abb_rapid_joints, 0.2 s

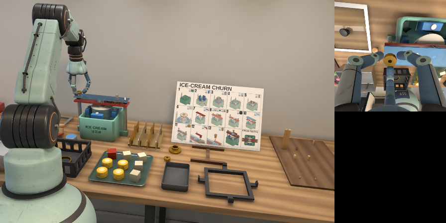R joints -3 35 70 -1 66 131, 587 28 212, 0 0 -100, -62 -79 0, 33, tips 0 -25 147, 21 12 146, -22 12 146. Torso joints 261. Base. Camera -735 -312 679, 92 -6 -39, -5 -100 5
MoveAbsJ [-2.8,35.3,70.1,-0.6,66.2,131.1], vmax, fine, tool0;
g_MoveTo 33.4;
Set_thumb [0.0,-24.5,146.6];
Set_index [21.3,12.2,146.4];
Set_middle [-21.7,12.5,146.4];
Set_torso [261.0];
Set_base [0.0,0.0,0.0];

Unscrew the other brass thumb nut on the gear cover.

MoveAbsJ [-2.7,35.3,70.0,-0.4,66.3,159.7], vmax, fine, tool0;
g_MoveTo 24.0;
Set_thumb [0.0,-19.6,146.6];
Set_index [17.4,10.2,146.4];
Set_middle [-17.8,10.5,146.4];
Set_base [0.1,-0.1,0.0];
